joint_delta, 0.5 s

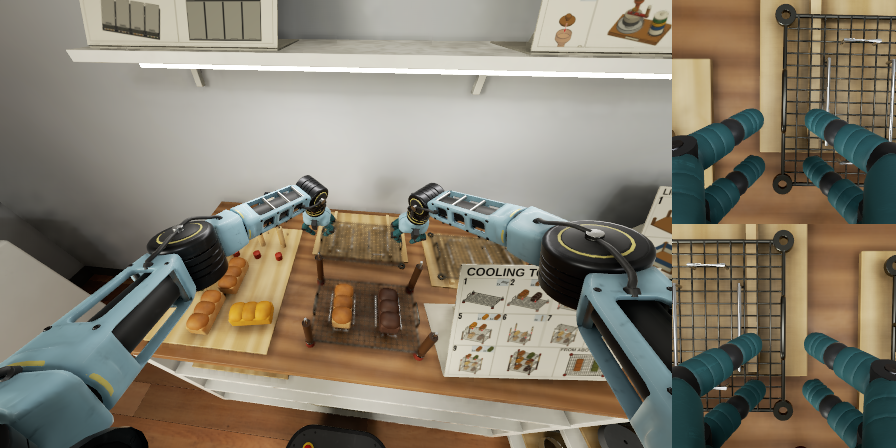R joints 87 18 -114 52 -90 53 -51, 673 -170 963, 34 0 -94, -1 -100 0, 27, tips 19 -22 131, 19 21 131, -19 21 131, -19 -21 131. L joints 74 12 -83 46 -116 65 -53, 676 121 963, 34 0 -94, -1 -100 0, 26, tips 19 21 131, 19 -21 131, -19 -21 131, -19 22 131. Torso joints 810. Base. Head 6 44. Camera 137 8 1514, 71 8 -70, 10 -99 0

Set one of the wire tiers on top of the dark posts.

R449465500430499470482499t500500500i500500500m500500500r500500500 L472442499381507444444501i500500500m500500500r500500500 B500500500 E500500
